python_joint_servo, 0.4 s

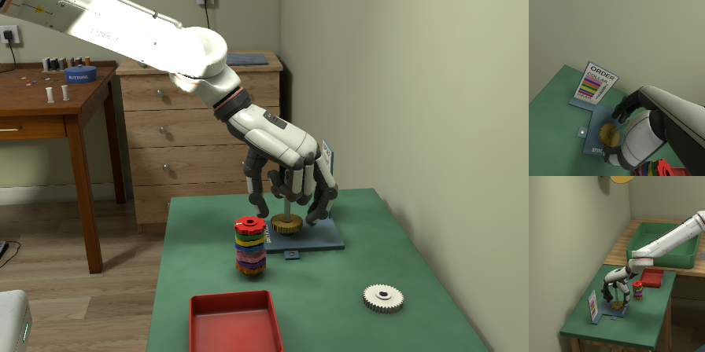R joints -18 6 110 -54 50 58, 635 102 56, 2 -1 -100, 89 -45 2, 65, tips 21 24 176, 34 110 178, 9 110 178, -14 57 94, -30 55 84. Torso joints 321. Base. Camera 393 -658 454, 24 89 -39, 97 -26 -1
arm.servo_j([-0.320, 0.108, 1.914, -0.935, 0.867, 1.005])
arm.gripper.move(0.065)
arm.move_thumb(0.021, 0.024, 0.176)
arm.move_index(0.034, 0.110, 0.178)
arm.move_middle(0.009, 0.110, 0.178)
arm.move_ring(-0.014, 0.057, 0.094)
arm.move_little(-0.030, 0.055, 0.084)
torso.move(0.321)
base.move(0.000, 0.000, 0.000)

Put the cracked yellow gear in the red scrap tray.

arm.servo_j([-0.320, 0.119, 1.935, -0.953, 0.839, 1.048])
arm.move_thumb(0.021, 0.023, 0.176)
arm.move_ring(-0.014, 0.057, 0.093)
